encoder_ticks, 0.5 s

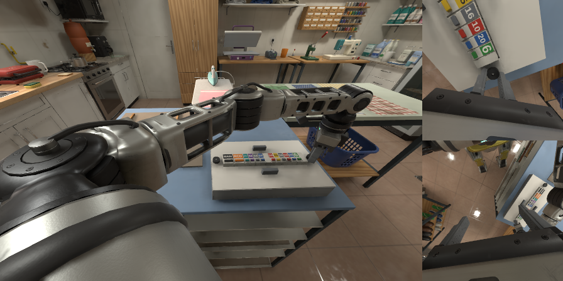R joints 159 17 -106 86 -26 103 -113, 279 -42 443, 0 0 -100, 0 100 0, 110. L joints 87 7 -85 43 84 -91 -42, 593 85 78, 0 0 -100, 98 22 0, 25. Torso joints 456. Base. Head 48 39. Camera 97 64 430, 52 58 -63, 74 -67 0
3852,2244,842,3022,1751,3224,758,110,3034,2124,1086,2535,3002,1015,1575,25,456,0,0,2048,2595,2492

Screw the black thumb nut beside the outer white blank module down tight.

3851,2242,843,3018,1752,3226,757,110,3037,2124,1078,2533,3009,1017,1707,35,455,0,0,2048,2595,2491
